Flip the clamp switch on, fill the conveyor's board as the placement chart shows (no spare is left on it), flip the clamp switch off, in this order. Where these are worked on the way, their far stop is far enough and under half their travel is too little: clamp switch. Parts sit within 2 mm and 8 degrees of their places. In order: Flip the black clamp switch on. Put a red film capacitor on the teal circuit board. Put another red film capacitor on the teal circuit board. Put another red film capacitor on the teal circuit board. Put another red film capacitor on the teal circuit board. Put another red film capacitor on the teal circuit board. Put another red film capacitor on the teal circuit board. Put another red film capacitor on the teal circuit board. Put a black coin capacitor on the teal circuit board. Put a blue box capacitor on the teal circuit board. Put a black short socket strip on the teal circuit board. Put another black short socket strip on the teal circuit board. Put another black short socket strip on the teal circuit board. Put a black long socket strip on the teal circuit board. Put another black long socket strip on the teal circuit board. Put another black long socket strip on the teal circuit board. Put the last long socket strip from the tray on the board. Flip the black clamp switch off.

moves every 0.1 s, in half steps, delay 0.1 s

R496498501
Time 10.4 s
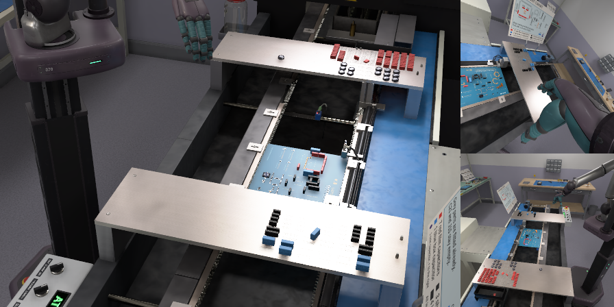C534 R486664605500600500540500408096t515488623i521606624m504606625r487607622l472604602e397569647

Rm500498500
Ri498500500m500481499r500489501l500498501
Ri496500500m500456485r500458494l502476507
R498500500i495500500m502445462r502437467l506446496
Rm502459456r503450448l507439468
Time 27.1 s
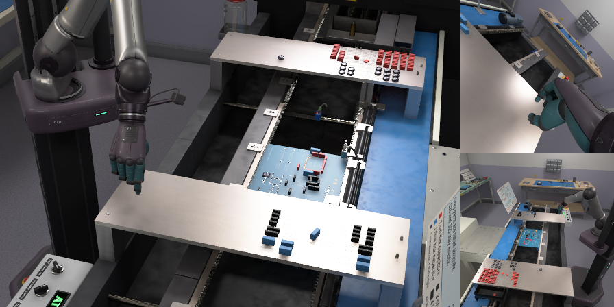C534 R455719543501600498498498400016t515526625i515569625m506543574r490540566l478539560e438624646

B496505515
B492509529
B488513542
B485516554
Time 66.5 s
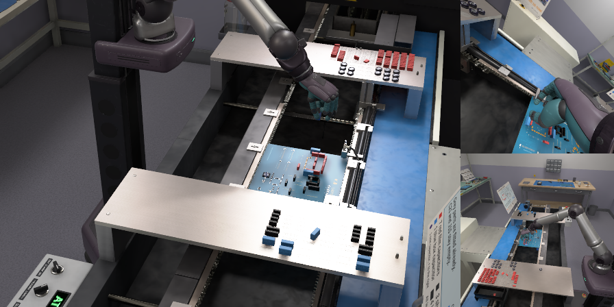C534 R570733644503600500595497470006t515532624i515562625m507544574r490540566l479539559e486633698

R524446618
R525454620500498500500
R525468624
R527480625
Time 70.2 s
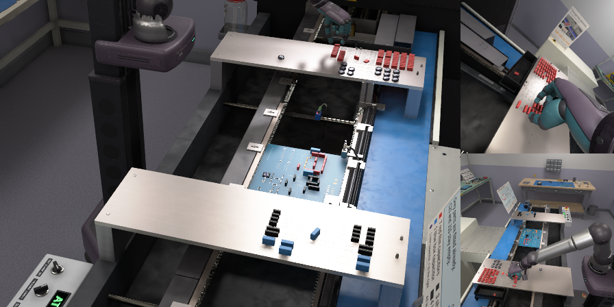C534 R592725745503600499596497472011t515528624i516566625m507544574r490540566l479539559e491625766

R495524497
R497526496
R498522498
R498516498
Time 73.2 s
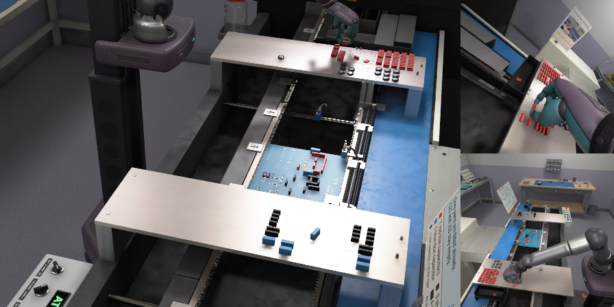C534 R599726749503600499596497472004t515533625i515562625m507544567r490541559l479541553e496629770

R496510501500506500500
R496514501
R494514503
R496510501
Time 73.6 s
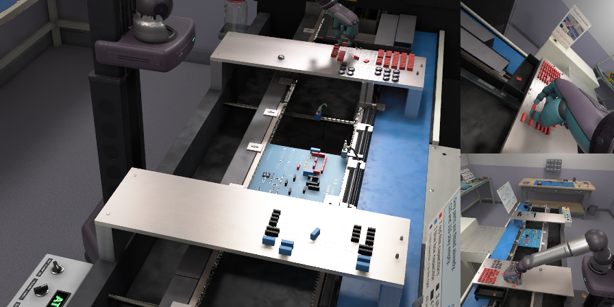C534 R599728749502600499595497470004t515533625i515562625m507544567r490541559l479541553e497631772

R496508499
hold
R497502496
R497502496
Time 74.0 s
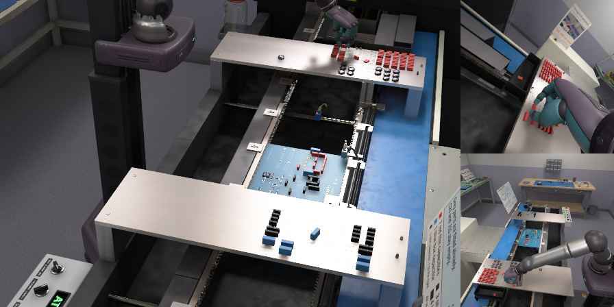C534 R599729749502600499595497470004t515533625i515562625m507544567r490541559l479541553e497631772

R499502496
hold
hold
R498498500
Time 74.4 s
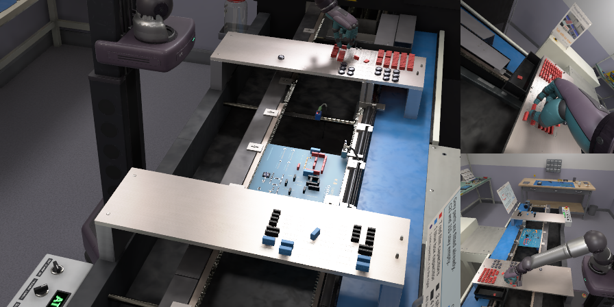C534 R599730749502600499595497470004t515533625i515562625m507544567r490541559l479541553e498631772

R498498502
hold
R496498501
R494498499
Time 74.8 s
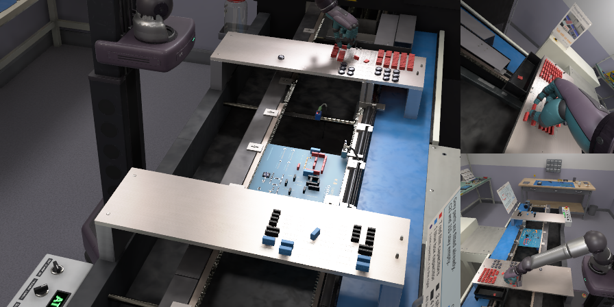C534 R599730749502600499595497470004t515533625i515562625m507544567r490541559l479541553e498631772

R493498497
hold
R497498494
R499498496
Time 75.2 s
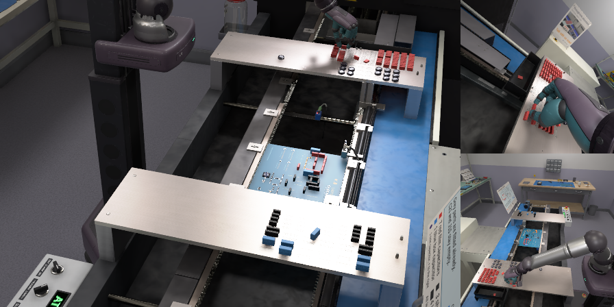C534 R599730749503600499595497470004t515534624i515562625m507544567r490541559l479541553e497631772

hold
R500500500
R498502500
hold
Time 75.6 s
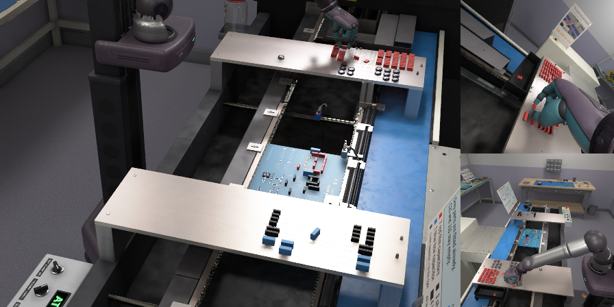C534 R599730749502600499595497470004t515534625i515562625m507544567r490541559l479541553e498631771

hold
hold
hold
R496500499
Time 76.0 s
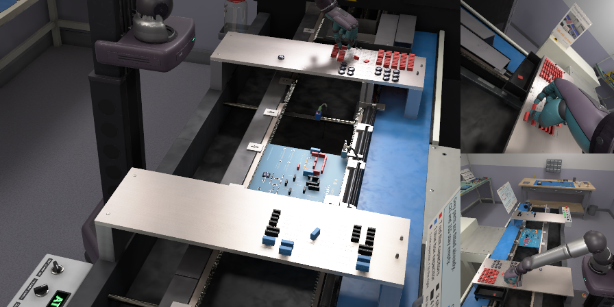C534 R599730749502600499595497470004t515534625i515562625m507544567r490541559l479541553e498631772

hold
hold
hold
Rt501505499i501495499
Rt500502500i500498500
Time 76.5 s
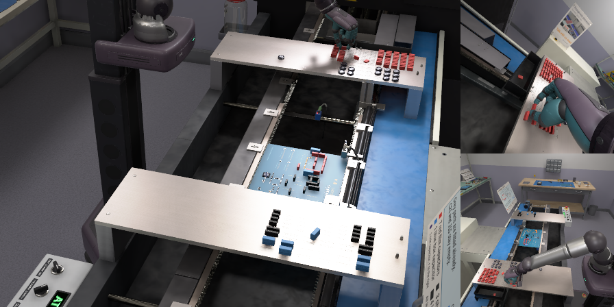C534 R599731749502600499595497470004t515534625i515562625m507544567r490541559l479541553e498631772

Rt500499500i500501500
Rt500497500i500503500
Rt500496500i500504500
Ri500503500
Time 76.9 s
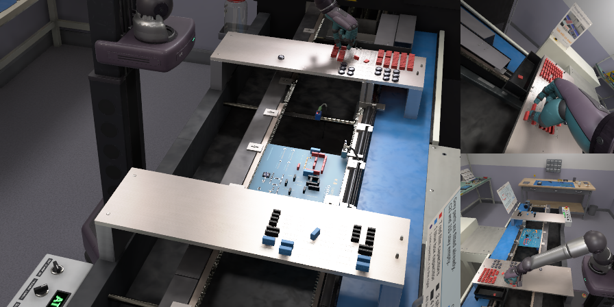C534 R599731749502600499595497470007t515532625i516564626m507544567r490541559l479541553e498631772

Rt500497500i499500500m500500502r500500502l500500502
Rl500500503
Ri500499500
Rm500500502r500500502
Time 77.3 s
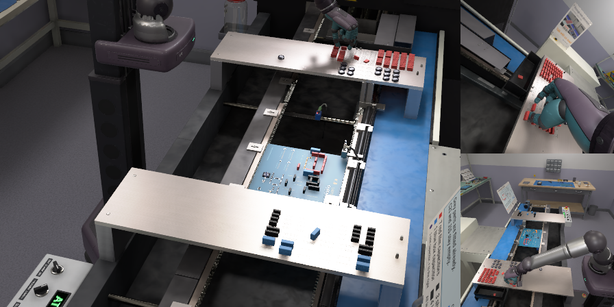C534 R599731749502600499595497470012t515528625i515566626m507544568r490541561l478541556e498631772

Rr500500502l500500502
Rm499500502r500500502
Rm499500502r500500502
R498494498m500500502r500500502l500499501
R498486498m500500502
R498478498m500500502r500499501
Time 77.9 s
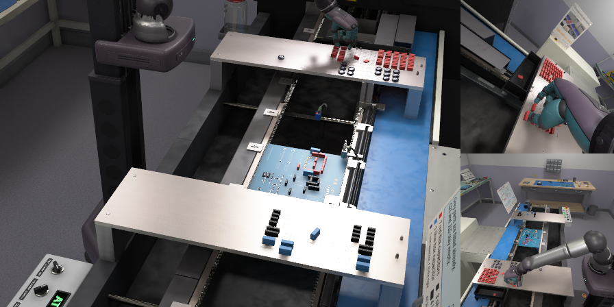C534 R599730749502600499595497470012t515528625i515566626m506543571r490541565l478540558e498631772

R498472498m500500502r500499501l501499501
R498470498m500500502
R498472498500506500500
R498482498500538500500
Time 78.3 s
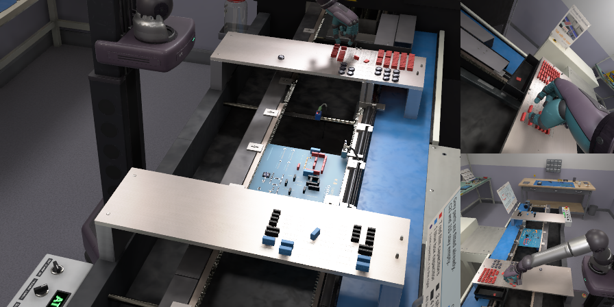C534 R599726749502600499595497470012t515528625i515566626m506543574r490540566l479539559e496630771

R498490498502574500500
R498496502502602498500
R500494502502618498500
R498494502502626498500
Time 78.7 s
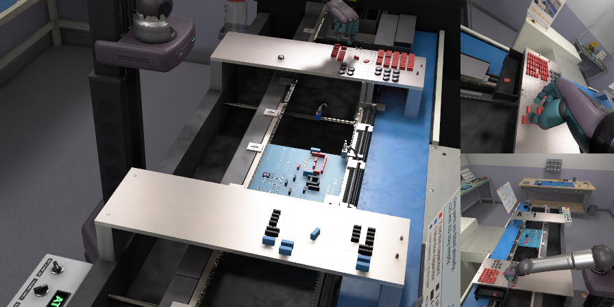C534 R599725749502600499574498433012t515528625i515566626m506543574r490540566l479539559e496639787

R498496500502628498500
R496498501502630498500
R496500499502628500500
R495502497498598502500
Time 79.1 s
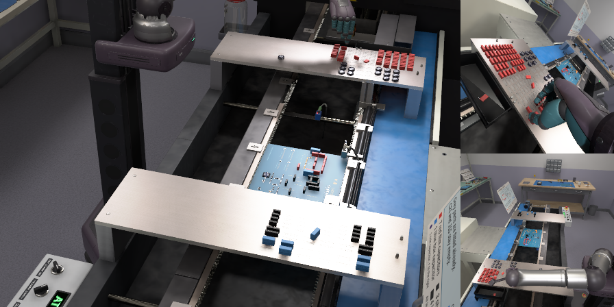C534 R599724749503600499507499400012t515528625i515566626m506543574r490540566l479539559e505659797

R493504497497558507500
hold
hold
hold
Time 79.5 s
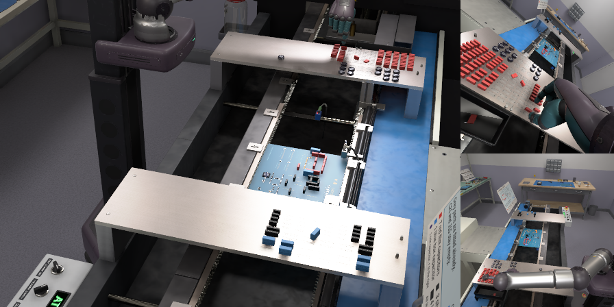C534 R599724749500600497472497404012t515528625i515566626m506543574r490540566l479539559e515669789

R498500498
hold
Rt500504500i500496500
Rt500506500i500494500
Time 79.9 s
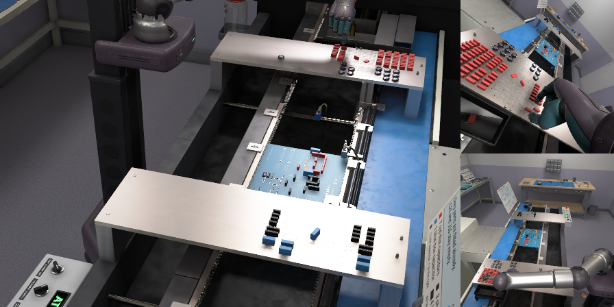C534 R599725749500600497472497404012t515528625i515566626m506543574r490540566l479539559e516669789

Rt500504499i500497499
Rt501512497i501489497m500500499r500500499l500500499
Rt500503499i500496499m499500500r500501500l500500501
R498506498500502500500t501508498i502491498m500500498r500500498l500500499
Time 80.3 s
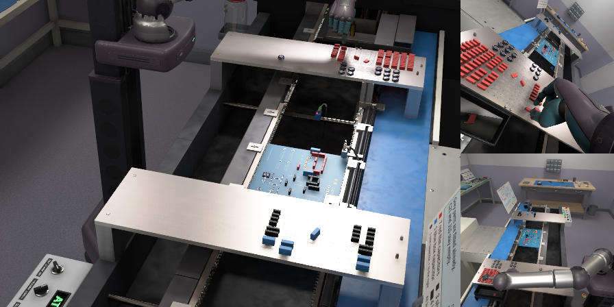C534 R599725749500600497472497404000t515537623i516557624m506543574r490540565l479539559e516669789

R498516498500504500500t501512495i502488495m500500497r500500497l500500497
R498524498t499496501i499505501m500500501r500500501l500500501
R498526498t499493502l500500502
R498522498r500500502l500500502
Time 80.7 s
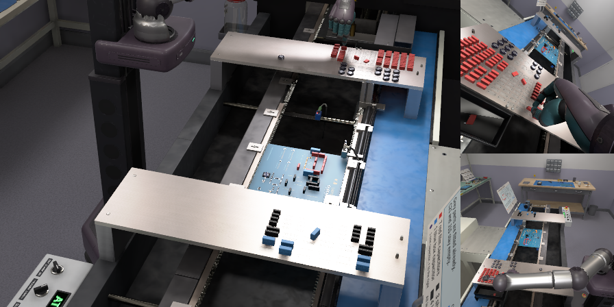C534 R599728749500600497471497404000t515539623i516555624m506543573r490540565l479539559e516671788

R496516499
R498510498i500501501
hold
hold
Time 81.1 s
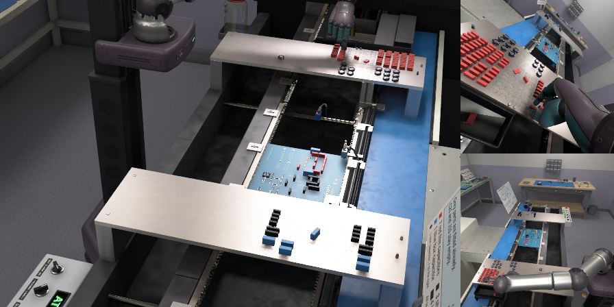C534 R599731749500600497471497404002t515534624i516560625m506544574r490540566l478539560e516672789

hold
Rt500502500i500497500
Rt500504500i500494500
Rt500504500i500494500
Rt500504500i501493499
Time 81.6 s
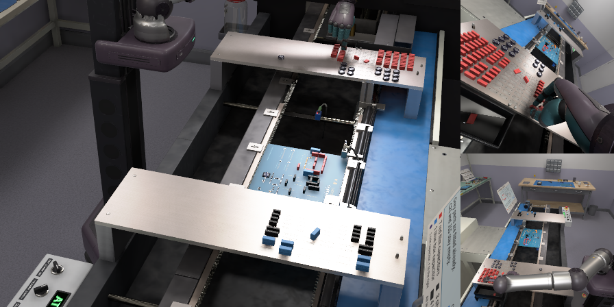C534 R599731749500600497471497404000t515536624i516556626m506543574r490540566l478539560e517672789

Rt501500500i500497499
Rt501504499i501493498m500500499r500500499l501500499
Rt501506498m500500497r500500497l501500497
R496496499t500507498i501493498
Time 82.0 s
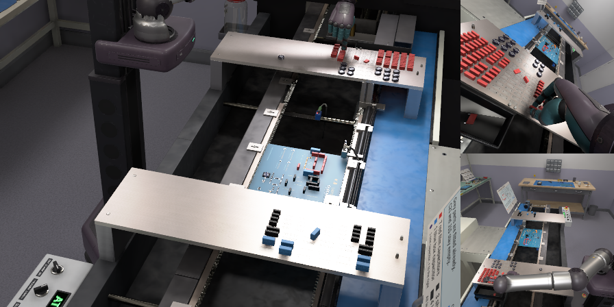C534 R599731749500600497471497404000t515537625i516554626m506543574r490540565l479539559e517672789

R496490499m500500497r500500497l500500497
R496474499m500500497r500500497l500500498e504500499
R495458497m500500497l500501498
R488450472m500500497r500501498l500501498
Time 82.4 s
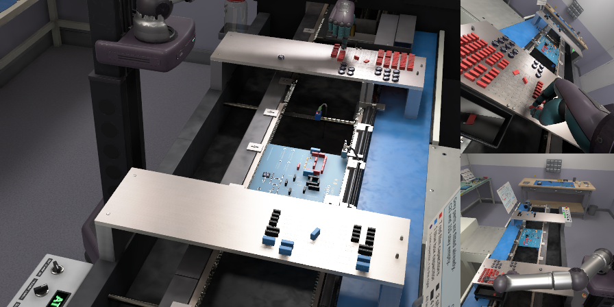C534 R599728749500600497471497404000t515537624i516554626m506544570r490540561l479539556e516672789

R476452439
R465464404
R458480385500502500500
R455492377498502500500t501506498m500501499r499501499
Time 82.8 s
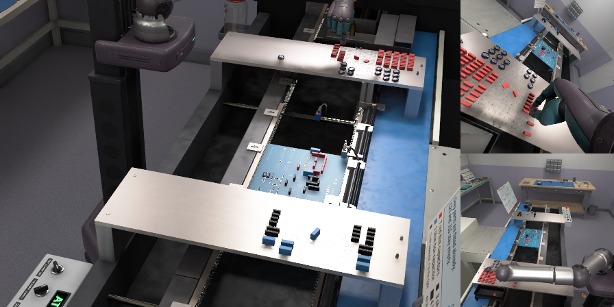C534 R595721738500600498471498404000t515537624i516554626m506544567r490541560l479540554e515667788

R454496375
R454498375e505484479
R454498375498500500500
R455498377
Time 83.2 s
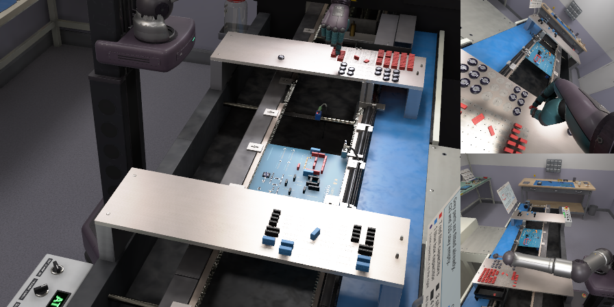C534 R587721714499600497470497405000t515537624i516554626m506545567r490542559l478540554e515661784

R454498375
R454498375498502500500
R454500375
R455502377
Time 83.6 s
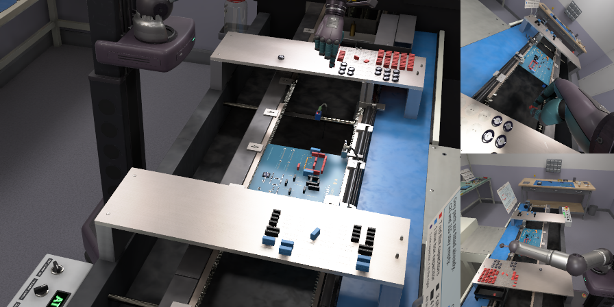C534 R581721695499600496470496405000t515537624i516554626m506545567r490542559l478540554e516659779

R455506377496500499500e520500448
R455514377e522508446
R457524379
R457536381498502500500
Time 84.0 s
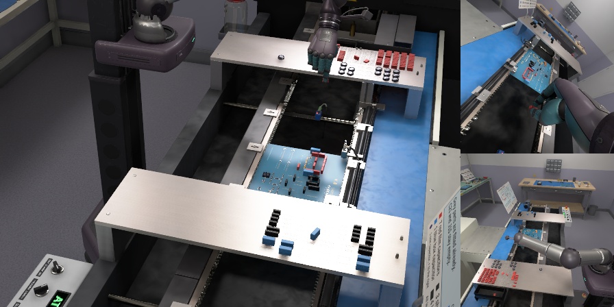C534 R574723674499600495469495405000t515537624i516554626m506545567r490542559l478540554e520658769

R458546385
R458554387
R459556389498500498500
R459558391
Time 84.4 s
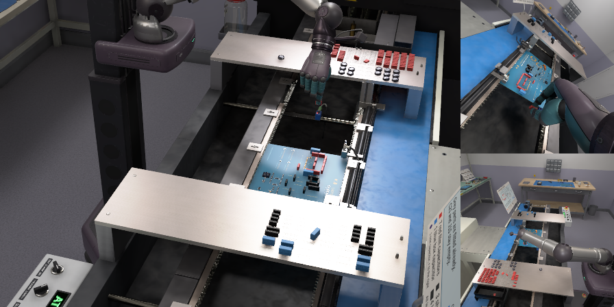C534 R567731654498600495469494405000t515537624i516554626m506545567r490542559l478540554e524661757

R461562393
R466566408
R473570427
R481564454
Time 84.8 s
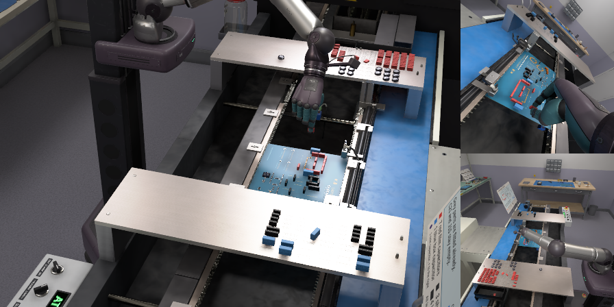C534 R561744635499600494469494405000t515537624i516554626m506545567r490542559l478540554e528668740

R490554477498500500500
R495536493
hold
R498504500
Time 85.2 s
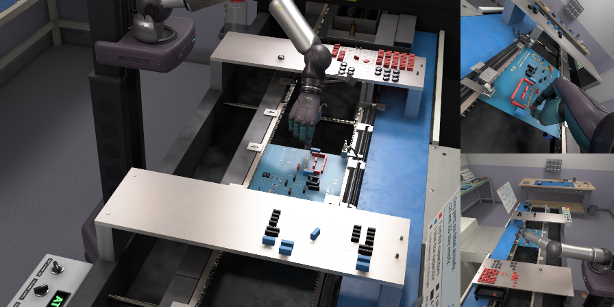C534 R560751632499600494469493405000t515537624i516554626m506545567r490542559l478540554e529672738

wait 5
R498500500
hold
hold
hold
R498502502500504500500
R500506502500508500500
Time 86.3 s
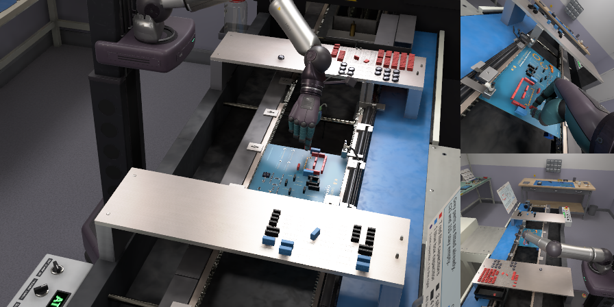C534 R560751632499600493469493405000t515537624i516554626m506545567r490542559l478540554e529673738

R500510500500508500500
R498512500
R498512500
R498510500t502506499
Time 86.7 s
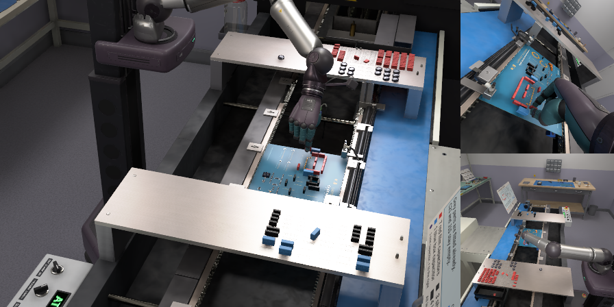C534 R560753632498600493465493407000t515537624i516554626m506545567r490542559l478540554e530675737

R500508500
R498506500
R498504500
R498502500e502508502
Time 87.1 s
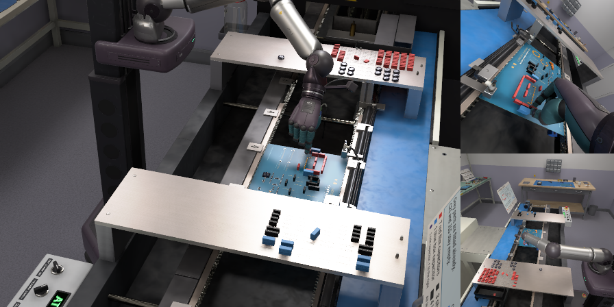C534 R560755632498600493465493407000t515537625i516554626m506545567r490542559l478540554e530676737

R498502498e502510502
hold
R496502499
hold
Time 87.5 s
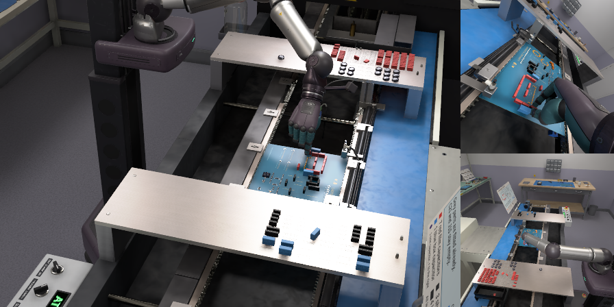C534 R560755632498600493465493407000t515537625i516554626m506545567r490542559l478540554e530677738

R498500498
R500500498
R500500500
R500500502
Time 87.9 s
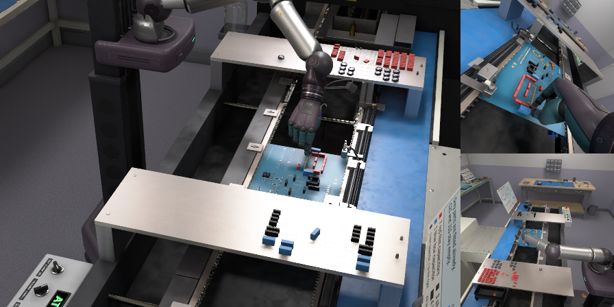C534 R560755632498600493465493407000t515537625i516554626m506545567r490542559l478540554e530677737

R501500504
R498500502
hold
R496500501
